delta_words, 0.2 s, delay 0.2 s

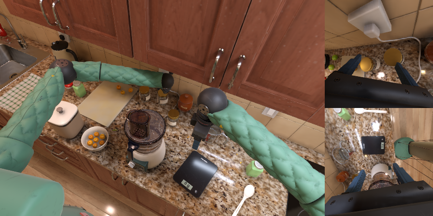R 163 659 381, 0 100 0, -44 0 -90, 78. L 13 918 905, -15 78 61, 66 54 -52, 97. Camera 1092, 3 79 62, 100 -3 0

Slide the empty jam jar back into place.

R right 1 L right 2 down 33 near 6 tipnear 17 cw 8 tipright 20
